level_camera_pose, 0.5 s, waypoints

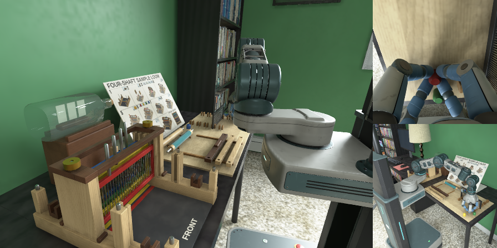R 293 360 1133, 1 100 0, -29 0 96, 14, tips 0 -16 155, 17 0 157, 0 17 157, -17 0 156. Base. Camera 388, 1 33 94, 100 -2 0
R573590533501600500471500596014t500500500i500500500m500500500r500500500 B500500500

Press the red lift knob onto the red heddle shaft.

R551575495500600500441500581000t500530479i455500459m500455458r544500460
